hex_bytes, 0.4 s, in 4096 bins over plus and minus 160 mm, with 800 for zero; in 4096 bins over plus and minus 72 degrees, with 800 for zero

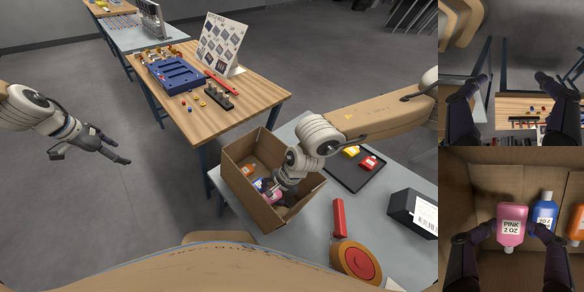R 195 539 184, -6 100 -5, -56 1 83, 40, tips 0 -29 146, 0 28 146. L -331 400 283, 19 95 24, -71 -3 70, 80, tips 0 48 146, 0 -48 147. Base. Head 0 52. Camera 589, 0 79 61, 100 0 0

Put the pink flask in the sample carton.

7F28008BD800800800CC58007AD82580087D8338017FC7FD8008008005DA800800800800800800800800800800800
